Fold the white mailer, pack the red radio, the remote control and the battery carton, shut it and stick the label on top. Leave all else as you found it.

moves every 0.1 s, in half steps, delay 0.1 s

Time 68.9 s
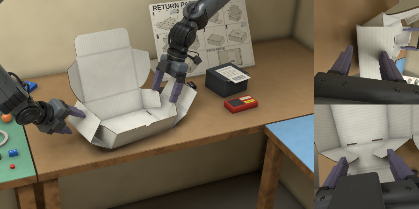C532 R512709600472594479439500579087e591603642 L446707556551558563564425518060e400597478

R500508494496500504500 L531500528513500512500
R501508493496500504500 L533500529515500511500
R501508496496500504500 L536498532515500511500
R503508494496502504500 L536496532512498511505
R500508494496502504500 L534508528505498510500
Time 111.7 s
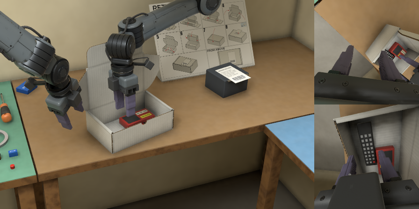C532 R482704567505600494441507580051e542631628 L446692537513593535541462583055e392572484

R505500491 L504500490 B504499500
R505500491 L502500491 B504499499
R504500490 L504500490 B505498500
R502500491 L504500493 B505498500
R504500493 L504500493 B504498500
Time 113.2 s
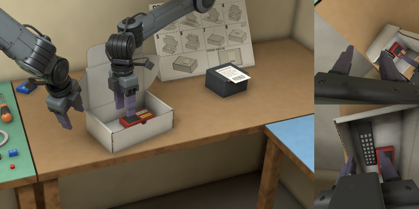C532 R482704567505600494441507580051e539631632 L446692537513593536541462583055e391572488

L501500499 B501500500
R503500500
hold
hold
R500500500
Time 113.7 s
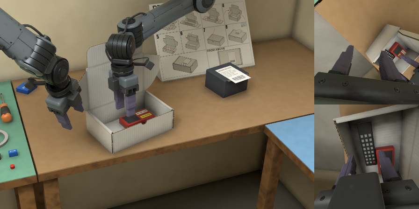C532 R482704567505600494441507580051e539631632 L446692537513593536541462583055e391572489

hold
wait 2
R548484503500504492500 L471506544498480487504
R594468506501506484500 L444514589494462476507
R603468514495498488500 L437516610493456475500
R587474519488488495503 L437514607492454476510
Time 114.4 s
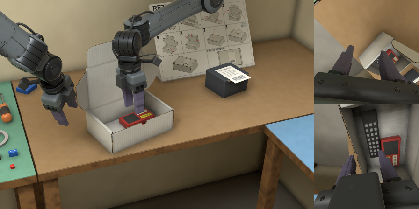C532 R492700567510599494443511582051e548631631 L440693546516592536525461589055e389572491

R575482524483478501500 L434514604490454481500
R564488528479472508500 L435514606489454482503
R553492534477468517500 L438514605488454484500
R545494537476464521500 L438514605488454487503
R539496540477460525500 L438514605489454488500
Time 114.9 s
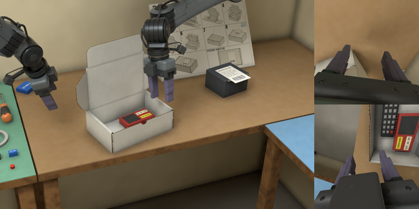C532 R513695575507597478424519562054e566623653 L421698578517592535473470592071e386585502

R539498540479458529500e500444635 L439516604488454489503
R535500545483458533500e516436608 L442516604488456489500
R531500546488460537503 L442514604488456489500
R528498547497462540500 L440516602488456492500e499550588
R528496547508464539500 L439516604488458492500
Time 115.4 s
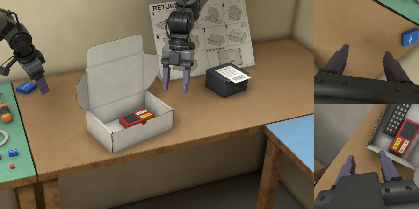C532 R522695587490592463403499525054e571607680 L404702607512594531434484573074e386600523

R531496546520468537500 L440516602490460491500
R532494545532474536500 L442516601490460491500
R536492540543480530500e560492457 L448516591488466492500
R539490538549486523500e570504425 L452514581490470493500
R536490529545492516500e558508423 L461510562494476495500
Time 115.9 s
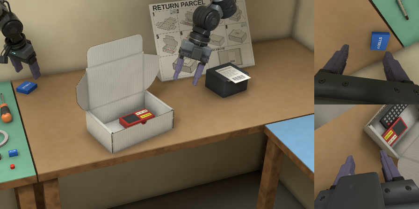C532 R530693598470593479405468496057e582600678 L390706632510596526413496548074e388608546

R521494516527498508500e530506452 L479506532497488497500
Re509506481
R499502499
hold
R501500499
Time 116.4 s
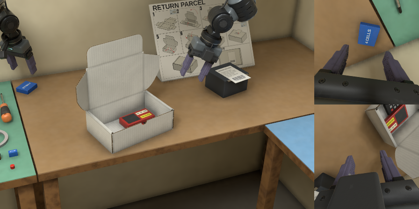C532 R534691602463593497408463485057e590601668 L384708641510597524408500539074e389609557

L500502500
L500530500
L501566501
L503576503
L500564503
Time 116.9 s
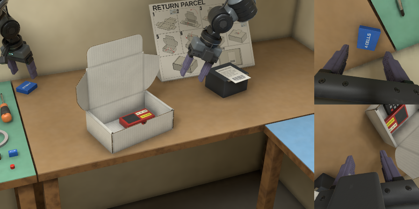C532 R534691602463593497408463486057e590602668 L385717641510597524408500539074e393612563

L499548499
L499536499
L500522500
hold
hold
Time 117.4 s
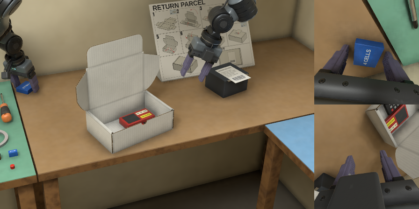C532 R534691602463593497408463486057e590602668 L385728641510597524408500539074e398613570

L499500499500500500470
hold
hold
hold
hold
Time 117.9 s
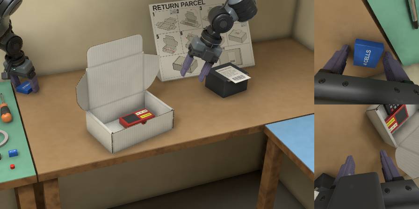C532 R534691602463593497408463486057e590602668 L384728641510597524408500539073e398613570

hold
hold
hold
hold
L500500500500500500490
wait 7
L501500501
hold
hold
L500472500
L503444497
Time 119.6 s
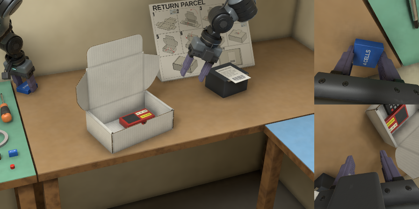C532 R534691602463593497408463486057e590602668 L385728641510597524408500539051e398613570

L507426477500496500500
L519426455500492500500
L531444423499488499500
L544466400500484497500e489486380
L548476390501484499500e495478377
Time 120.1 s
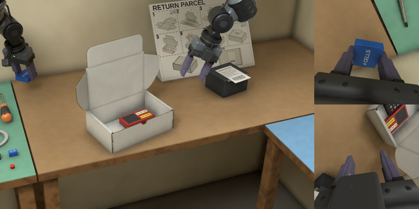C532 R534691602463593497408463486057e590601668 L389710632508597524406500533051e391611547

L549478388500484500500e501470382
L548476390500482500500e502462389
L549476388500482500500e503454398
L551478390500482500500
L552480391501480499500
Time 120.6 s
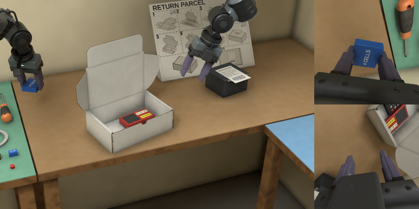C532 R534691602463593497408463486057e590602668 L403703598503597525401499515051e391598510

L554482392501478499500
L555484394500478500500
L559486395500478500500
L562488395500476500500
L564490396500476500500
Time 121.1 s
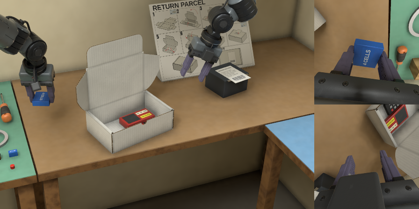C532 R534691602463593497408463486057e590602668 L419698568499597526400500494051e393582492

L565490400500474500500
L576490412500470500500
L590490430501470501500
L602492473501470501500
L607496518499470501500e601578486
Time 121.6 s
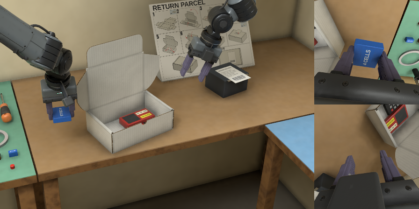C532 R534691602463593497408463486057e590602668 L441695544492597525405500468051e405583483

L605500557499474501500e616594502
L596502575501478501500
L580512582500480500500
L564524581500480500500
L540538579500484500500
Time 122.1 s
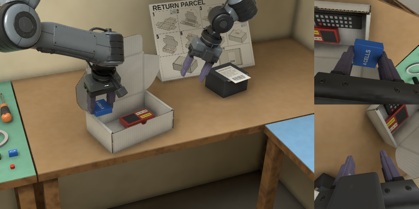C532 R535691602463593497408463486057e590602668 L465696559487597522414500449051e431602486

L521552567500488500500
L504568547500492500500
L497580527
L495582514501498499500e502522531
L493576507
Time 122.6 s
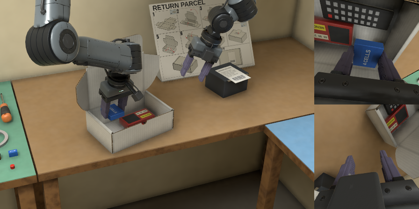C532 R534691602463593497408463486057e590602668 L470715575484597520420499440051e446617501

L493550505
L499526501
L499516501
L499512501
L497508500
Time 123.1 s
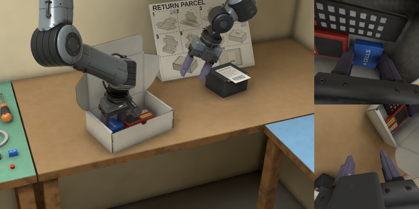C532 R534691602463593497408463486057e590602668 L469725576485597521420500440051e447619504

L500502500500500500510
L500500500
hold
hold
hold
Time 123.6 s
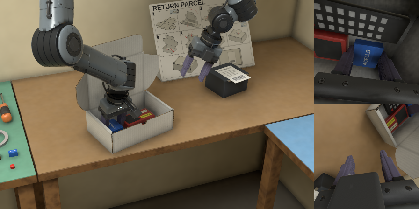C532 R534691602463593497408463486057e590601668 L469727576485597521420500440059e447619504

hold
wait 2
L503472497
L505444494
L507426490
L507414490
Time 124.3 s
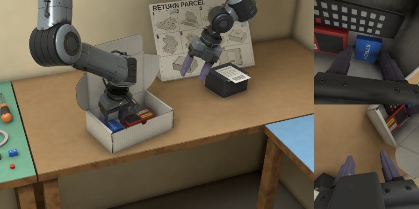C532 R534691602463593497408463486057e590601668 L470718575485597521420500440061e446616500

L508408491e492482476
L508414488e498486482
L504448493e504492490
L501482499
L501498501
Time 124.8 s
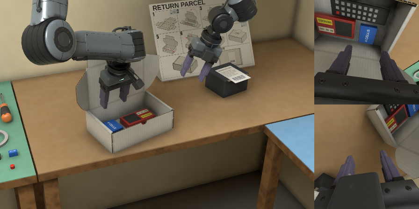C532 R534691602463593497408463486057e590602668 L471699573485597521420500440061e445613495

hold
hold
hold
B497501499
B489503498
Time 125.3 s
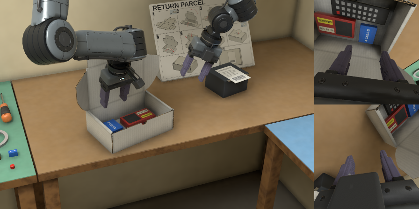C532 R534691602463593497408463486057e590601668 L472699573485597521420500440061e445613495

B477506496
B465509494
B455512492
B448514490
B443515489
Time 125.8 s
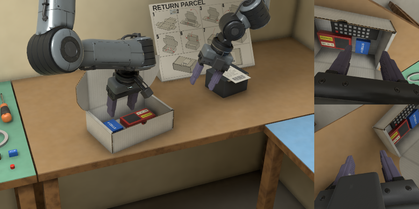C532 R543691586463593498408463488057e598601653 L479699558485597521419500442061e450613483

B440516489
B440516489
B442515489
B447514490
B454512491
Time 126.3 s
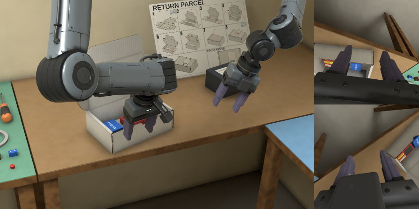C532 R560691550463593500407463492057e619601612 L495699525486597522416500445061e463613450

B464510493
B474507495
B486504497
hold
hold
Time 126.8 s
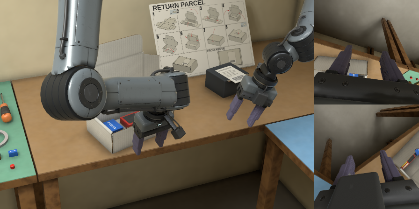C532 R565691538463593501407463494057e626602599 L500699514486597522415500447061e466613439

hold
hold
hold
hold
hold
R500510500e500510500 L500510500e500510500
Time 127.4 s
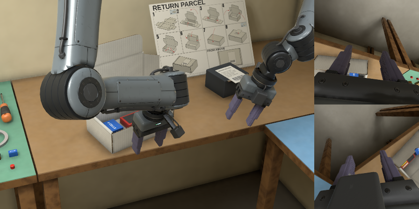C532 R565691538463593501407463494057e626601599 L499699514486597522415500447061e466613439

R500524500e500524500 L500524500e500524500
R500534500e500536500 L500534500e500536500
R500534500e500536500 L500534500e500536500
R500524500e500524500 L500524500e500524500
R500508500
